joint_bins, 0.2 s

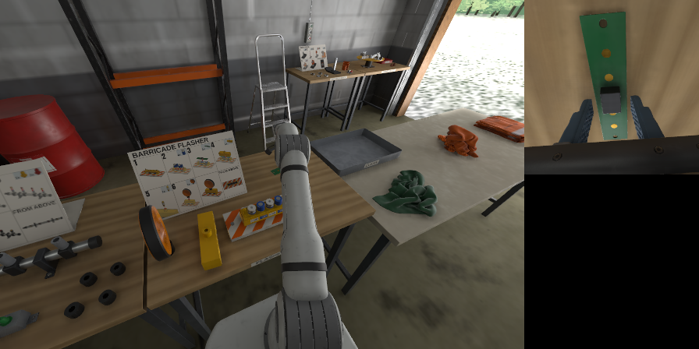R joints 22 64 51 -15 58 -116, 741 -333 889, 4 -26 -97, 98 18 -1, 45. Torso joints 519. Base. Camera 2 118 1559, 69 -29 -66, -38 -92 0

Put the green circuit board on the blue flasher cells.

128 130 128 128 125 128 105 128 128 128 128
